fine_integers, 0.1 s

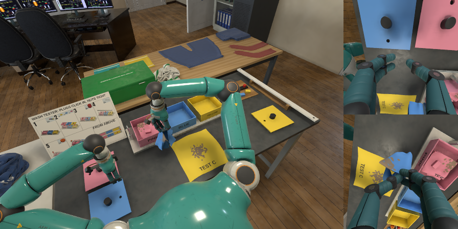R 450 -68 201, -1 0 -100, 89 45 -1, 0, tips 0 -4 142, 12 5 144, -12 6 145. L 367 204 131, -1 0 -100, 100 1 -1, 22, tips 0 20 145, 12 -19 146, -12 -19 147. Base. Camera -85 67 850, 66 -24 -71, -42 -90 -9
45043,-6821,20092,-16442,-26691,76,0,0,-390,14185,1152,501,14440,-1151,615,14497,36737,20362,13101,-22085,-22327,103,2230,0,2012,14522,1151,-1919,14649,-1151,-1936,14672,0,0,0

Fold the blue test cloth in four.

42581,-4885,19192,-17928,-25714,70,0,0,2227,12282,1151,-1797,13042,-1152,-1728,13131,36746,20366,13101,-22084,-22331,102,2230,0,2007,14528,1152,-1969,14629,-1151,-1924,14678,-5,-20,0
